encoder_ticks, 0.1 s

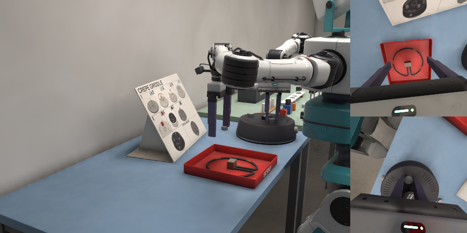R joints 99 29 -99 125 -86 82 157, 319 -77 96, 0 0 -100, 88 47 0, 29. L joints 101 72 -94 127 97 -93 65, 350 298 138, 0 0 -100, 18 -98 0, 128. Torso joints 331. Base. Camera -293 1393 502, 59 -77 -25, -79 -61 0
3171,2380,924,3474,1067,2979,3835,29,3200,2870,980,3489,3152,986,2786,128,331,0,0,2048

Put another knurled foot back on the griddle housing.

3170,2380,922,3473,1063,2977,3836,44,3200,2871,980,3490,3153,985,2786,128,331,0,0,2048
